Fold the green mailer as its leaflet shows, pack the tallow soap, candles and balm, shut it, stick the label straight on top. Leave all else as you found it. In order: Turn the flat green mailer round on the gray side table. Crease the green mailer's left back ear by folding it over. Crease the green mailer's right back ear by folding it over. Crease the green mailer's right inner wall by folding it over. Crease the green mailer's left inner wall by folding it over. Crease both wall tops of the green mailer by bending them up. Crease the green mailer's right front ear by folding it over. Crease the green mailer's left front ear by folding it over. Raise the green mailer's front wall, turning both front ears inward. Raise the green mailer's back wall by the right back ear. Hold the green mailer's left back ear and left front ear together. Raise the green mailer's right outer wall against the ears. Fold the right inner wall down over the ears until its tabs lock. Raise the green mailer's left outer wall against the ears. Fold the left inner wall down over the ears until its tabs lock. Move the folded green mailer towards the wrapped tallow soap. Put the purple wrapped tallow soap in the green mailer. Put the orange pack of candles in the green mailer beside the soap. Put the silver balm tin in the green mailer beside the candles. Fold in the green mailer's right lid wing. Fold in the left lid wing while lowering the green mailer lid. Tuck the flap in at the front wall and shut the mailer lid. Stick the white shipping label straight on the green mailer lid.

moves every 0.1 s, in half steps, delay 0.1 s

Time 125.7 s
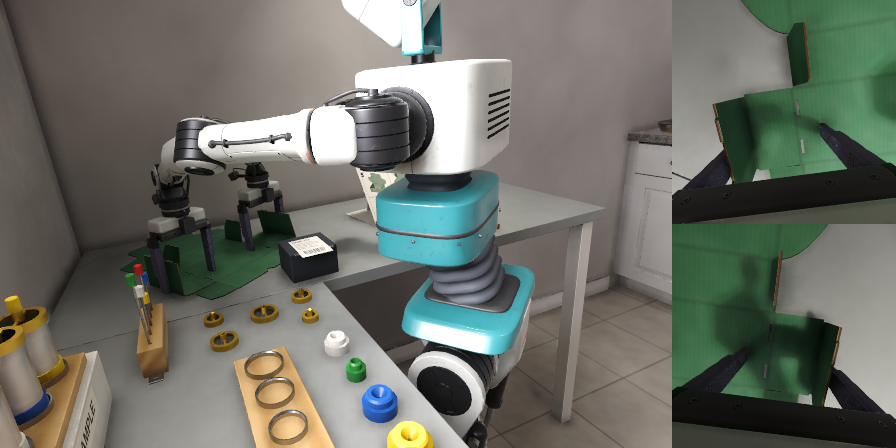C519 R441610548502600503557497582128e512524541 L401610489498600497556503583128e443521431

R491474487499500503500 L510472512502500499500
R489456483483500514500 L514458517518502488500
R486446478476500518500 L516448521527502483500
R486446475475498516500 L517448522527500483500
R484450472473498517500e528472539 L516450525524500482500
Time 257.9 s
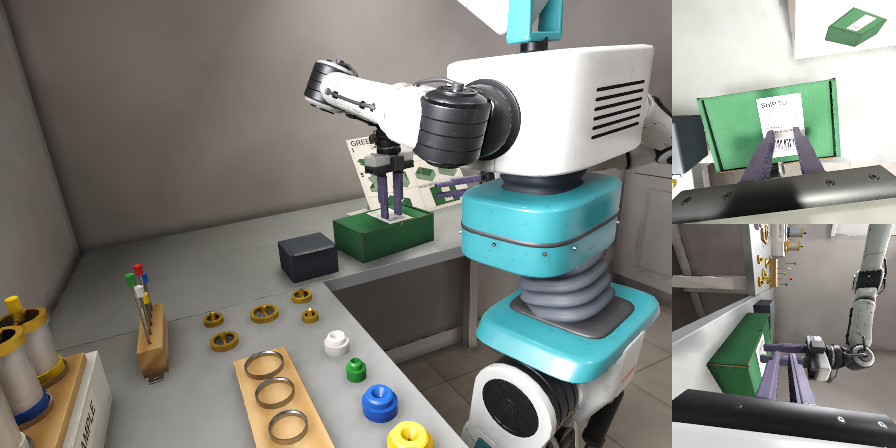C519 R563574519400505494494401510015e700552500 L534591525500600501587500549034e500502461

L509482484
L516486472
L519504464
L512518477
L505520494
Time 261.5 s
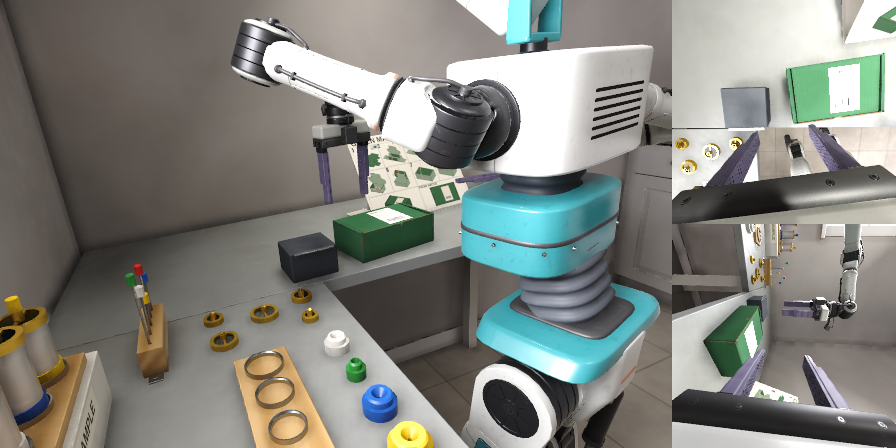C519 R579560528400506494494401511070e708538493 L504567495500600500587500549090e475487426

hold
hold
hold
hold
hold
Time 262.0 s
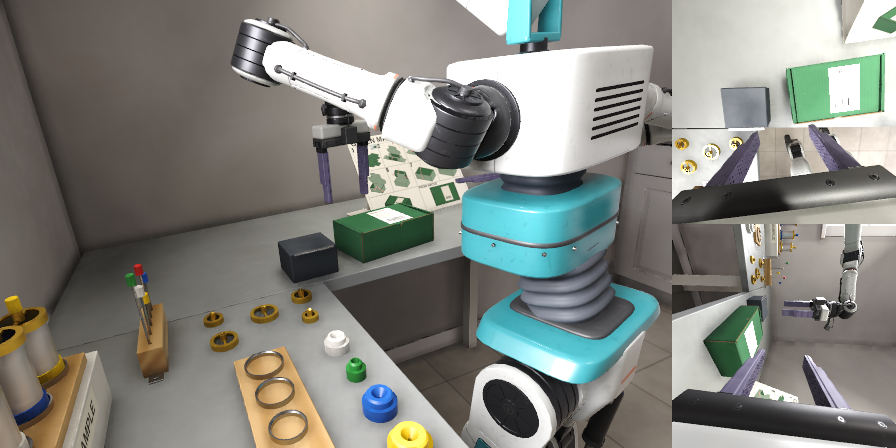C519 R579560528400506494494401511070e708538493 L504567495500600500587500549090e475487426

done
